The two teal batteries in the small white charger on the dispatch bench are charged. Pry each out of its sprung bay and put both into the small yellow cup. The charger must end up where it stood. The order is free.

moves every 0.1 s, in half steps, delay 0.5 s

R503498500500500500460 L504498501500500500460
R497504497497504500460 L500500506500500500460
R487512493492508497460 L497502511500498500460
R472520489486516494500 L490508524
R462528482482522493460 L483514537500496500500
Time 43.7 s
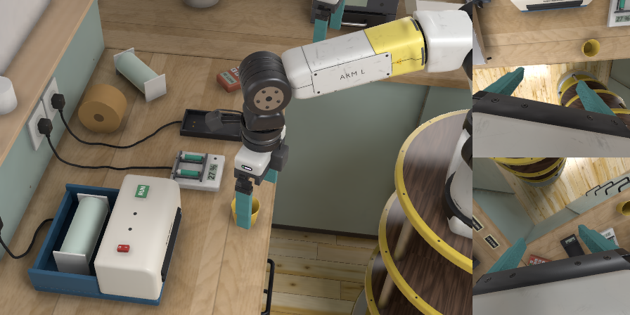C545 R552702546500600500457500410110e640628554 L510714435500600500543500590110e597634448

R456534479479526490460 L476520550500494500460
R455534478476526490460 L473522555500494500460
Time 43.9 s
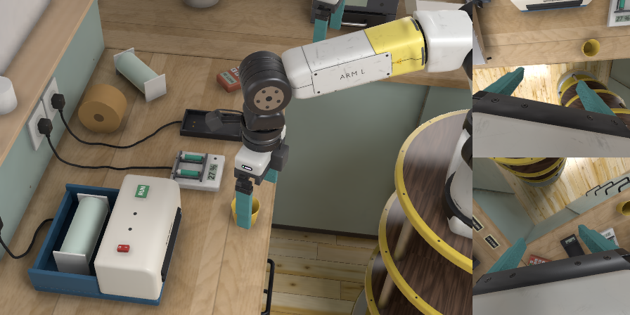C545 R552702546500600500457500410110e640628553 L510714436500600500543500591110e597634448

R453534476477526492460 L471524561500494500467
R455534478477526492476 L471522561500494503500
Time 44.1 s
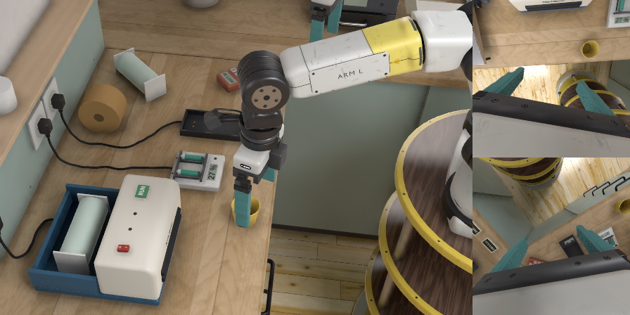C545 R550704545502600496453497412092e638629554 L509715437500600500542500591107e596635449

R455534478477526492500 L469524560500494503500
R455534478477526492500 L471524561500494500500
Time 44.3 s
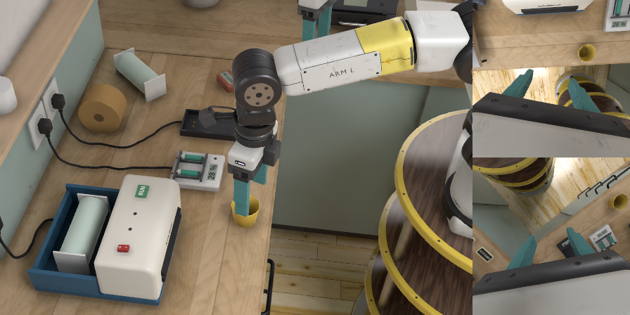C545 R545708543504599488445493417054e632631554 L506717442500600500540500592064e594635449

R453534476477526492500 L471524561500494500500
R453534476477526492500 L471524561500492500500
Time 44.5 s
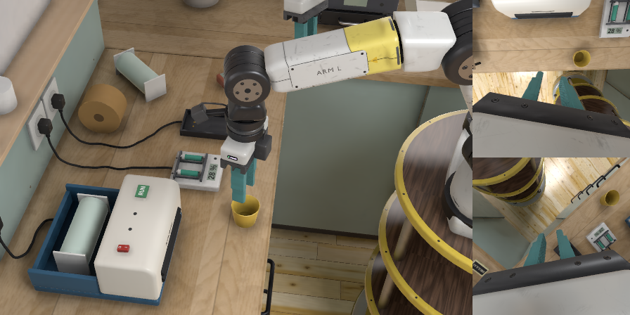C545 R539712540507598479437488424014e624635555 L503720448501600500538500592025e591637450

R455534478477528492500 L471524561501492501500
R456534476477528492500 L468524561501494501500
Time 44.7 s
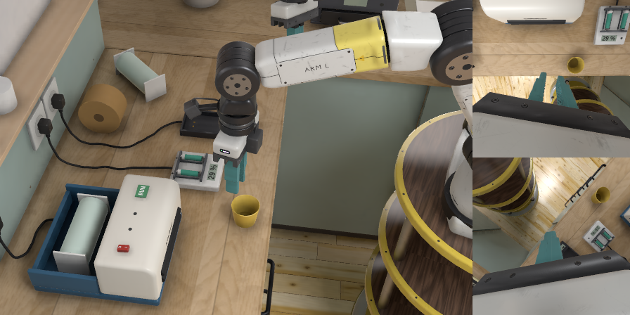C545 R534716538508595470429484431000e618639556 L499723455500600500536500593023e587638452

R456534476477526492500 L469524560500494500500
R455534478476526493500 L471526561500494500500
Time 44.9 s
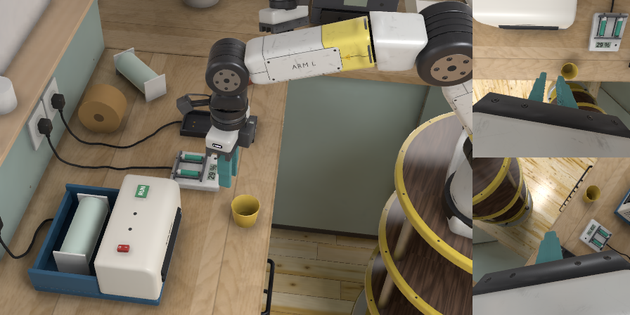C545 R528719535508592462422482440000e612643557 L496726461500600500534500594023e583640454

R455534478476526493500 L472528560500494503500
R456536479477526492500 L471528558500494503500
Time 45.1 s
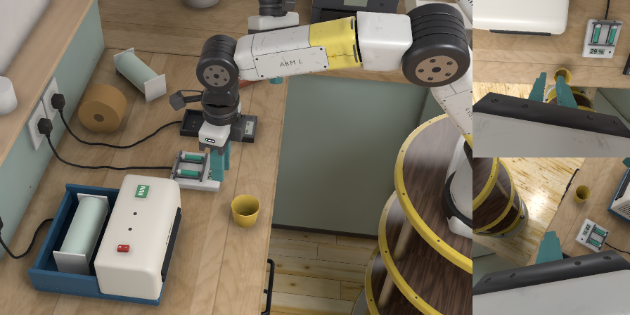C545 R523723532507588453416480450000e607647559 L492729468501600500531500595023e579643456

R457536478477526492500 L472530557500492500500
R457538480477528492500 L472534557500492500500
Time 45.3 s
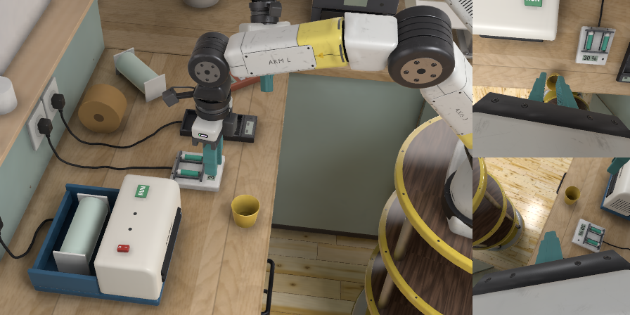C545 R518727530505584445410480461000e602652560 L488732474500600500529500596023e575645459

R459540479477528492500 L473538555501494501500
R462540479477526492500 L475542551501494501500
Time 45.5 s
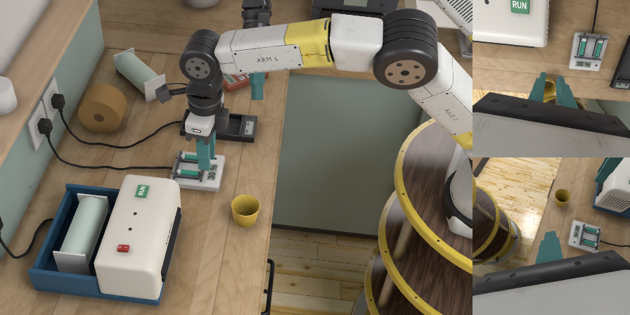C545 R512731527502578438406480472000e598657562 L484735481501600500526500597023e570649462

R465544482477526492500 L479546544500494500500
R466548483477526492500 L483550537499494501500
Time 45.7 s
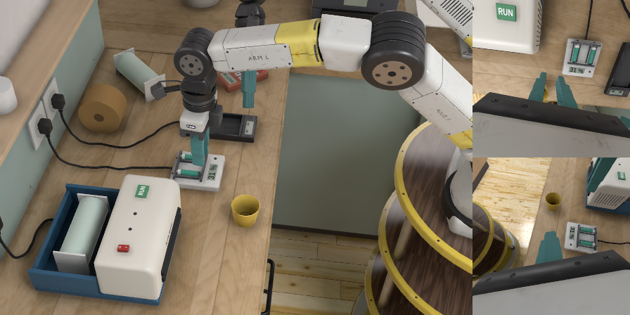C545 R507736524498573431403481483000e594661564 L481738487500600500524500597023e567652466

R470552485477526492500 L487546527500494503500
R474552486479526490500 L493538521501496501500
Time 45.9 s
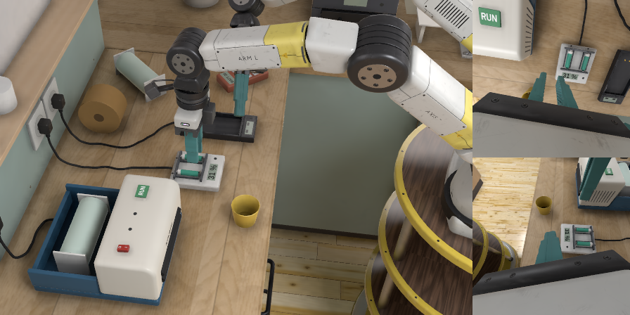C545 R502740522493567426401484495000e591666566 L478742494500600500521500598023e563656469

R482544490483522492500 L496526516
R489532494487516496500 L499516510500498500500
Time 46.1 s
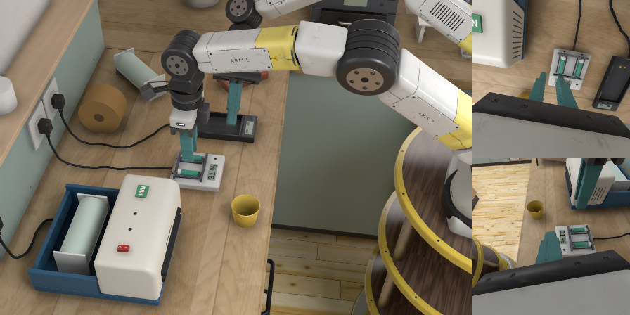C545 R497745520488561421401487506000e589670567 L475747499500600500518500598023e559661473

R496516499 L501506504
L501502501
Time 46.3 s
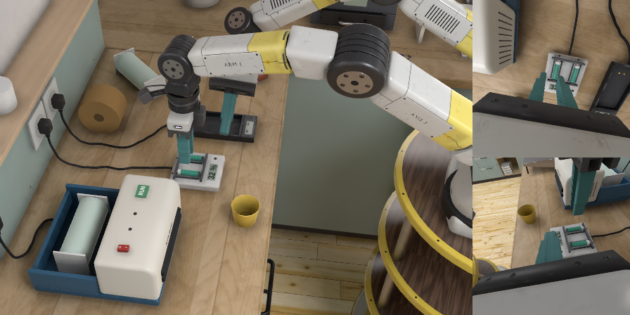C545 R493751518482554418402492516000e587675569 L473753502500600500516500599023e556665476

R503498500500502500500
hold
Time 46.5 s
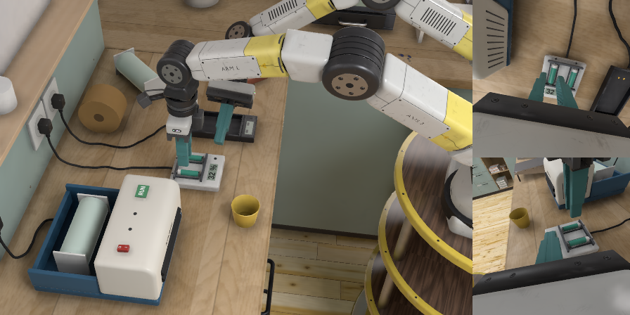C545 R490756517476549416403498526000e585680571 L472757504500600500515500599023e554667477

hold
hold
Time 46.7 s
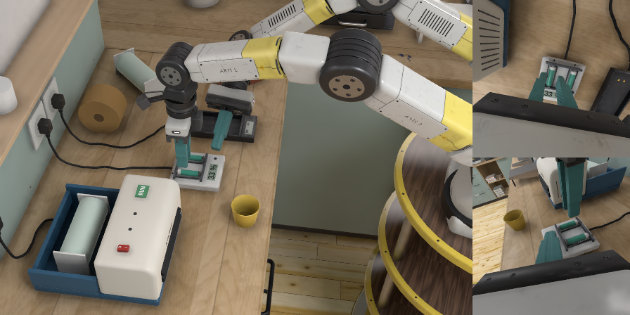C545 R489760516473546415405500531000e584683573 L471759505500600500514500599023e553669478

R503496500
R506494500 L507496501
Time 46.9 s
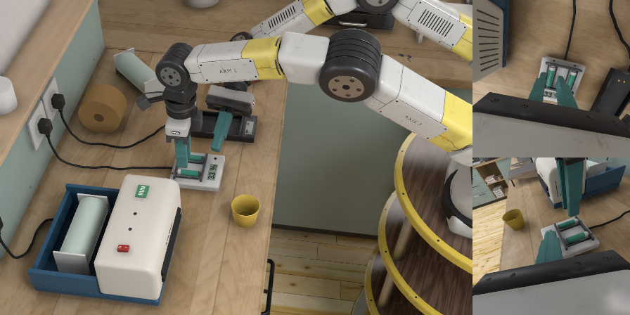C545 R489760516472546415405500531000e584683573 L471759505500600500514500599023e553669478

hold
L506496500
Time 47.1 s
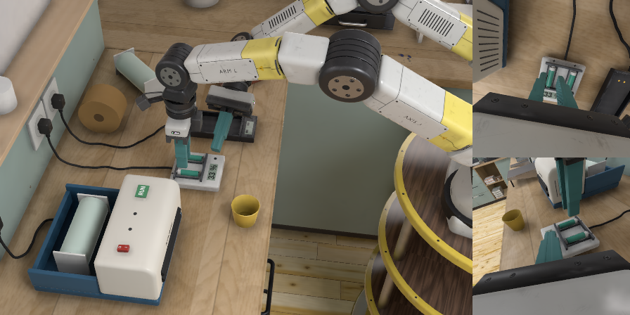C545 R489760516472546416405500532000e584683573 L471759505500600500514500599023e553669478

hold
hold
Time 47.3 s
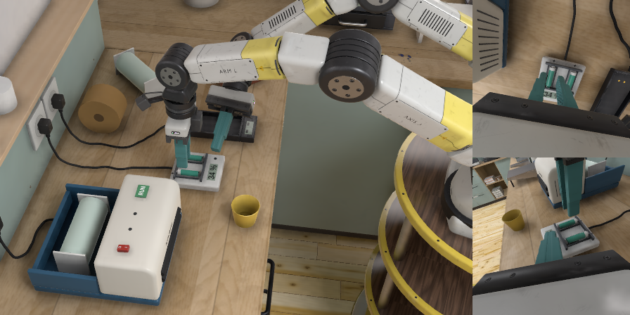C545 R489760516472546416405500532000e584683573 L471759505500600500514500599023e553669478

R500508494499498501500 L500514500
R497518489 L499528501
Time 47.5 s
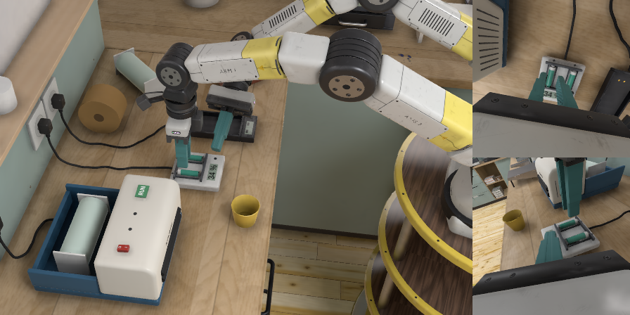C545 R489759516472546416405500532000e584683573 L471759505500600500514500599023e553669478

R493528484 L497538500
R491530483 L499536501
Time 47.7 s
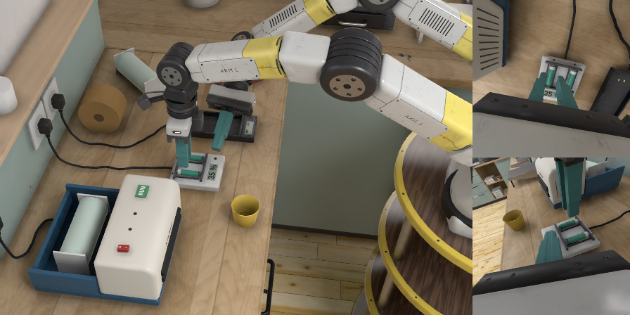C545 R489759516472546416405500532000e584682573 L471759505500600500514500599023e553669478

R494528486 L501530501
R499522493 L503520500
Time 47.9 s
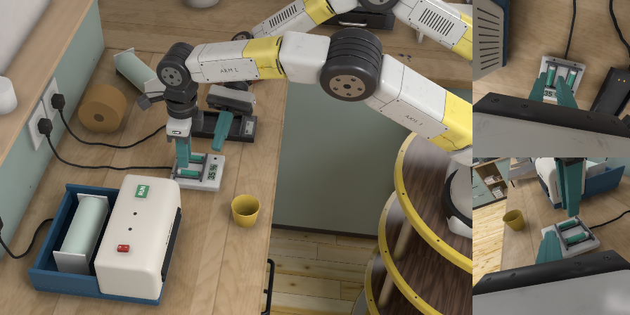C545 R489760516472546415405500531000e584682573 L471759505500600500514500599023e553669478

R501514499 L503508500
R504514501
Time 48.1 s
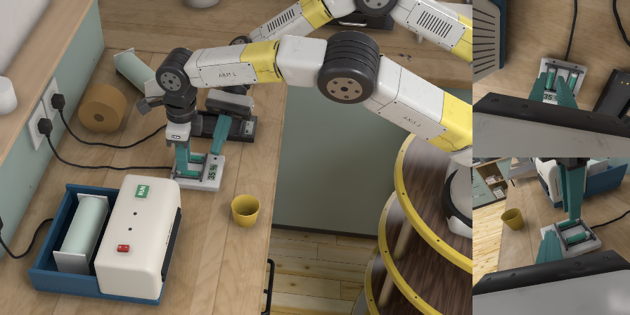C545 R488762514473545415405500531000e583685573 L471763506500600500514500599023e552670479

R506516503
L503498500500498500477
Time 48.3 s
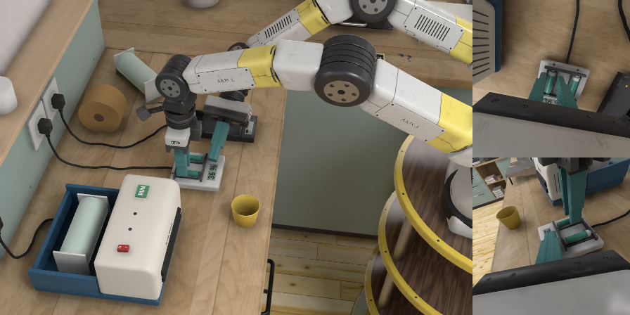C545 R487766512473545415405500531000e582688572 L470767506500600500514500599023e551672479

hold
hold
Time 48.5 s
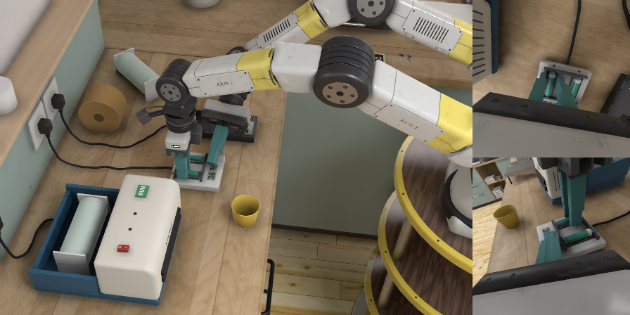C545 R487767512472544415405500531000e581690571 L471769505500600500514500599023e551673479

hold
hold
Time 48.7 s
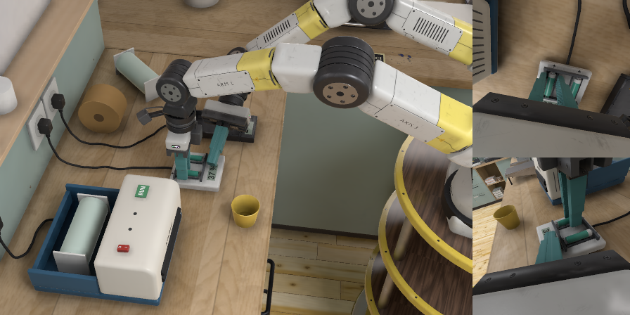C545 R487767511472544414405499531000e581691572 L471769506500600500514500599023e551673479

hold
hold
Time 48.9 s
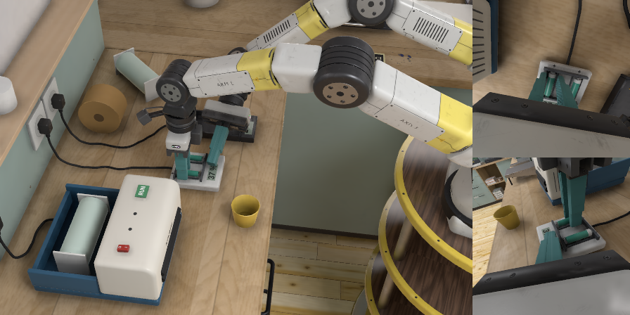C545 R487767512472543414405499531000e581691572 L471769506500600500513500599023e551674479

hold
L500496500500500508500
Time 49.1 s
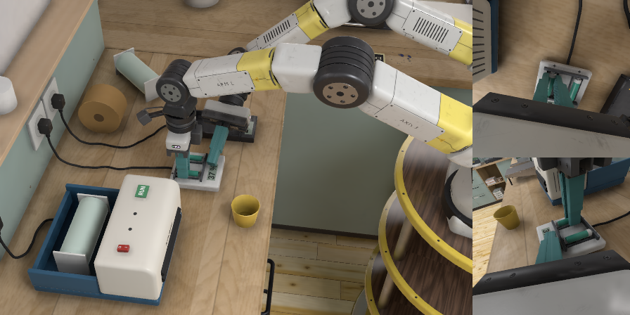C545 R487767512472543414405499531000e581691572 L471769506500600500513500599013e551674479

L500492500501500516500e517470486
L500488500503500523500
L500486500504500527500
L500484500504502530500
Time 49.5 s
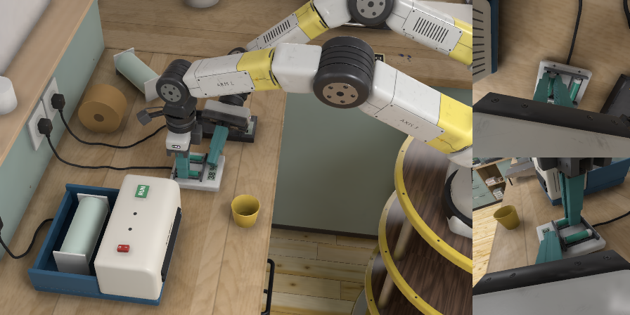C545 R487767512472543414405499531000e581691572 L471769506500600500513500599013e551674479

L500482500504500530500
L501474501504500527500
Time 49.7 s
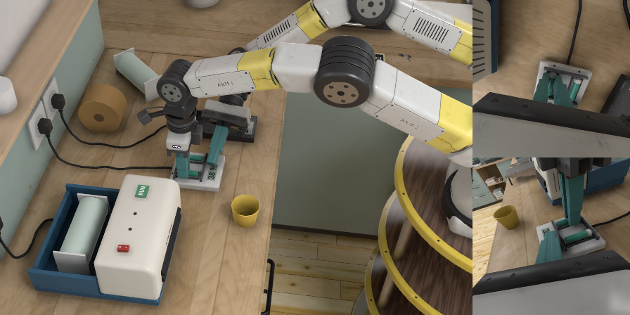C545 R487767512472543414405499531000e581691572 L471769506500600500513500599013e551672479

L504468501504500524500
L506454497503500520500
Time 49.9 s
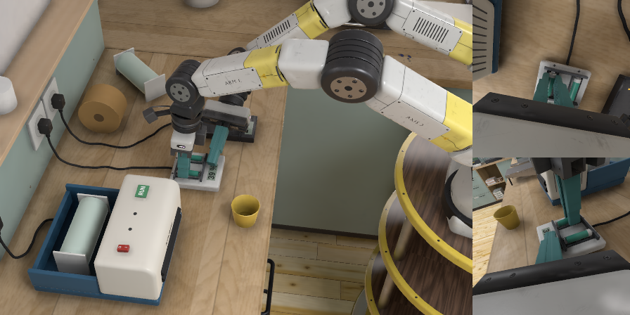C545 R487767512472543414405499531000e581691572 L471769506490600501513500599013e554667477

L513442493501502516500
R506516503 L535448473502504518500
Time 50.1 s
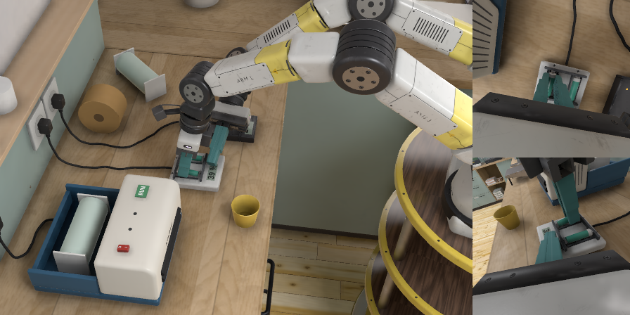C545 R487767512472543414405499531000e581691572 L470767506479598503514500599013e559661475

L559464452503508523500
L573480440506510525500
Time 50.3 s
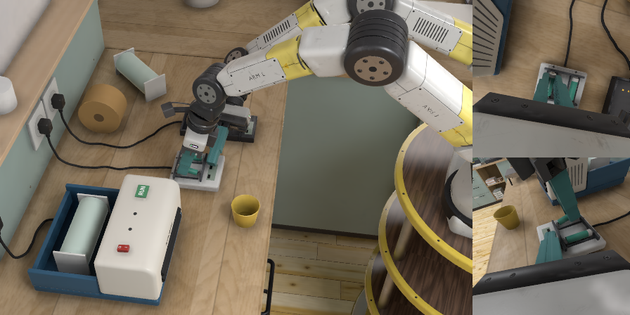C545 R487767512472543414405499531000e581691572 L470765506469595505513500599013e563656475

L579490435507512524500
L580496436506512523500
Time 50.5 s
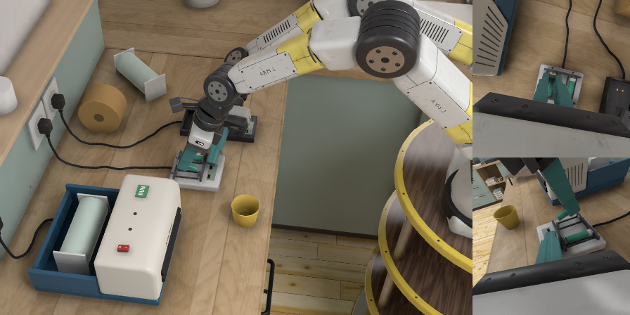C545 R487767512472543414405499531000e580691572 L470760506461592506514499599013e567651475

L580496436504510524500
L575496442506510523500
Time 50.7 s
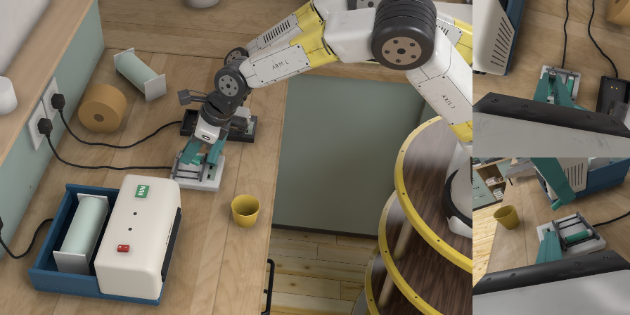C545 R486767512472543414405500531000e580691572 L473754503455589507515500599013e574645473

L565496449506510520500
L546498464503506514500
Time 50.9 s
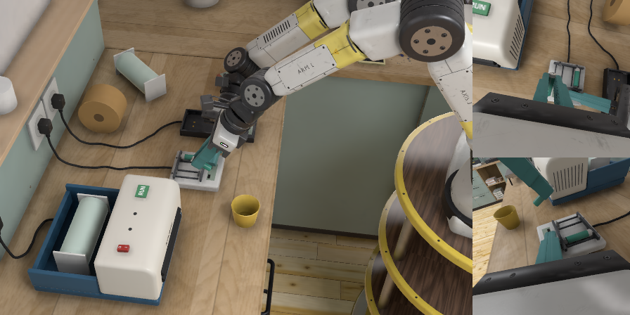C545 R487767512472543414405500531000e580691572 L479752498449586509518500598013e583639469

L528498480501504510500
L513498490
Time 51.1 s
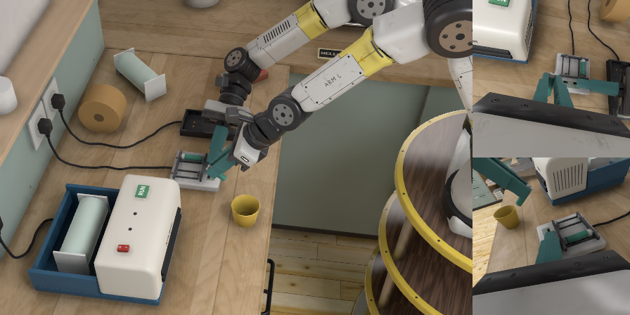C545 R487767512472543414405500531000e580691572 L490752489440579515523499597013e591634466

hold
hold
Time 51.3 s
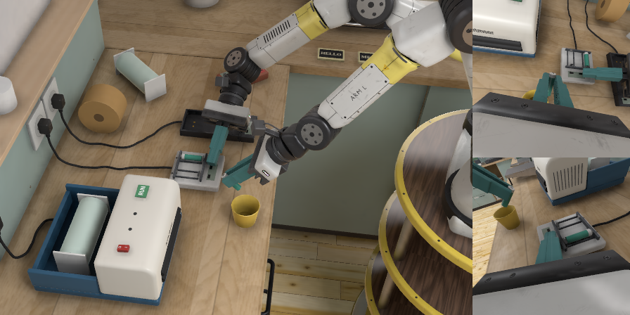C545 R487767512472543414405500531000e580691572 L498751482434573519527499596013e597632464

hold
hold
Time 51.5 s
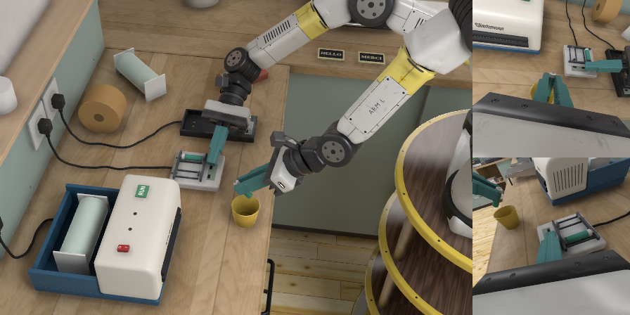C545 R487767512472543414405499531000e580691572 L504751478430568522530500596013e599631461

hold
hold
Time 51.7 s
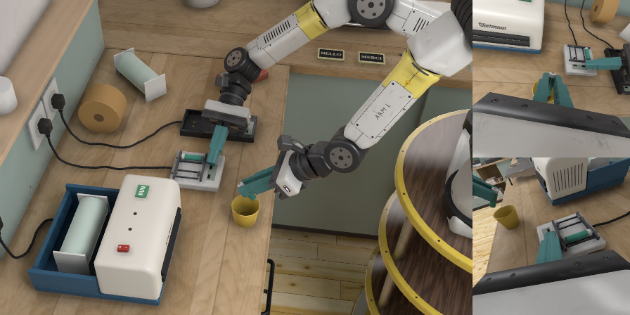C545 R487767512472543414405499531000e580691572 L505751477429567523531500595013e600631460

hold
L500508500
L500520500
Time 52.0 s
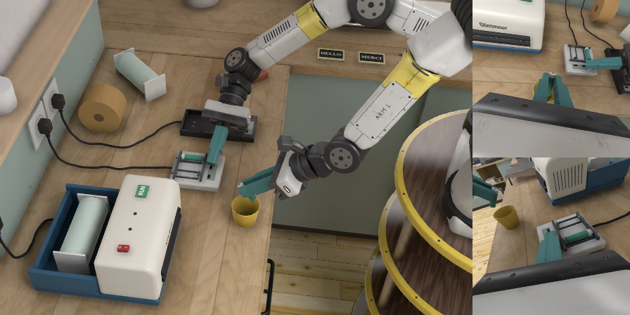C545 R487767512472543414405499531000e580691572 L505751477429567523531500595013e600631460

L499532501
L501538501
L501536501
L503530500e463518517
L503524500
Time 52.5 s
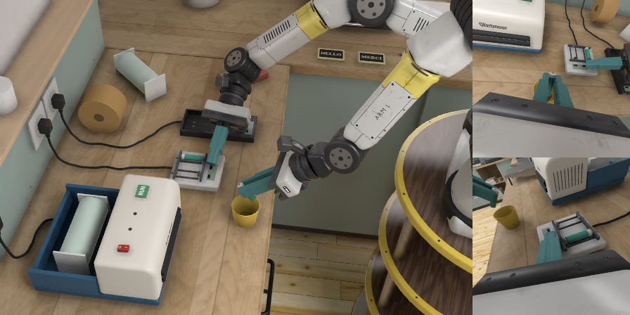C545 R487767512472543414405499531000e580691572 L505752477429567523531500595013e599631460

L503516500500500500510
L503508500500500500506
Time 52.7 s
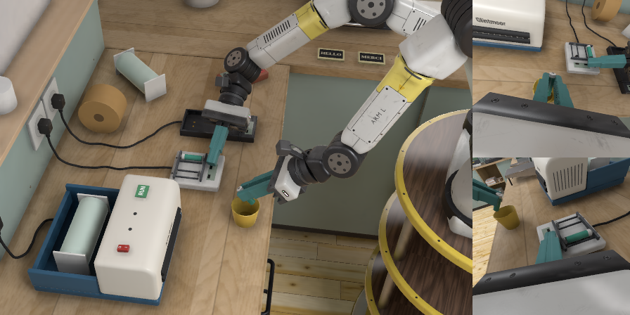C545 R487767512472543414405499531000e580691572 L504755477429567523531500595013e595633461

hold
hold
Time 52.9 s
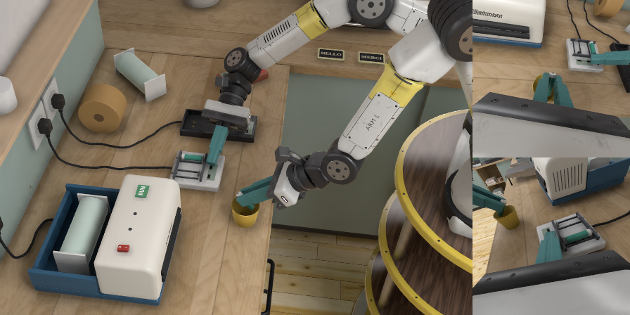C545 R486767512472543414405499531000e580691572 L504760477429567523531500595013e591635462

hold
hold
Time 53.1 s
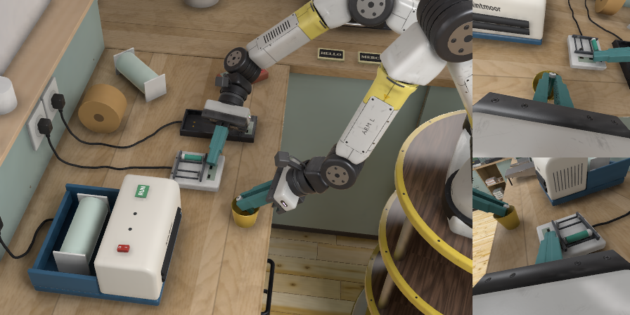C545 R486767512472543414405499531000e580691572 L504763477429567523531500595013e588636464

hold
hold
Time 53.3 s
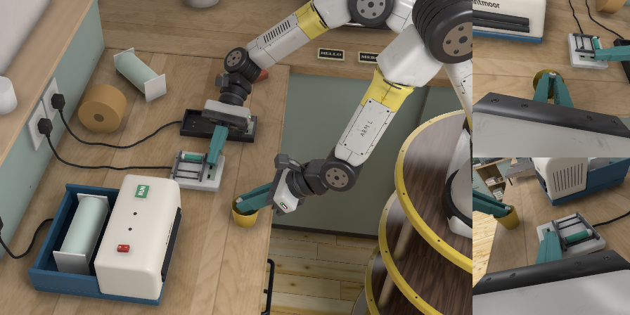C545 R487767512472543414405499531000e580691572 L504764477429567523531500595015e587637464

L501484499501498501500
L501466499
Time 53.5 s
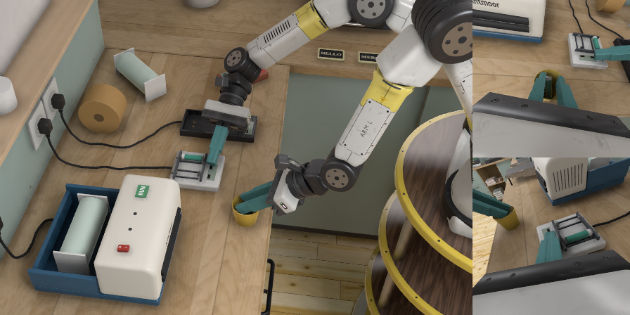C545 R487767512472543414405499531000e580691572 L504764477429567523531500595023e586637464

L497450506500498500500
L487444516499496493500
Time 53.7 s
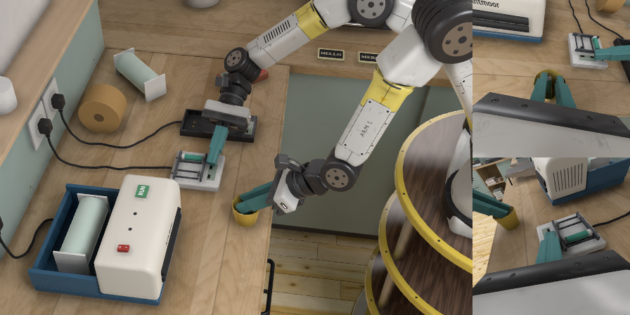C545 R487767512472543414405499531000e580691572 L504764477429567523531500595019e586637464

L472460537497496480500
L459482558494494472504
L452496562491494469500
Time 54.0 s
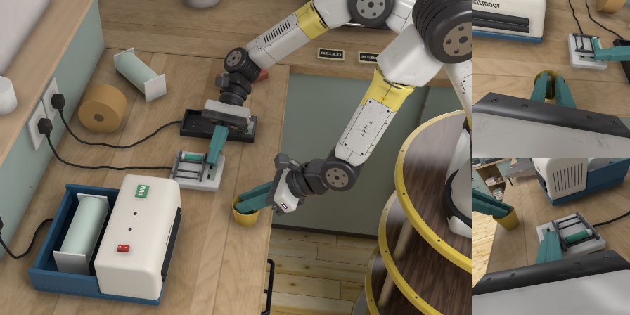C545 R486767512472543414405499531000e580691572 L504763477429567523530500595019e588636464

L454500561493494468500e448528485
L455500557493492468500e433536493
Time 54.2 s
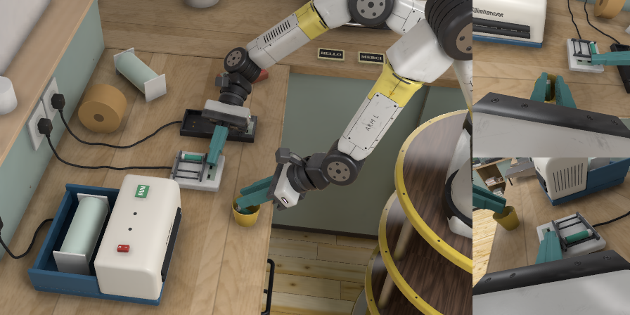C545 R487767512472543414405499531000e580691572 L504758477429567522529500596019e593634463

L458502565493494465500e424544512
L455502565491496466500e417554527
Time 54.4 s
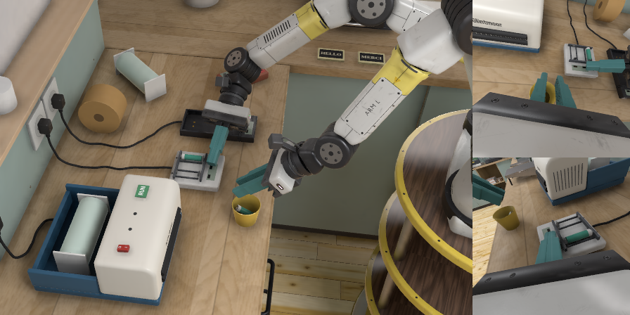C545 R487767512472543414405499531000e580691572 L501753481433572521528498596019e597632463

L455504565493496468500e413564537
L456504564493494468500
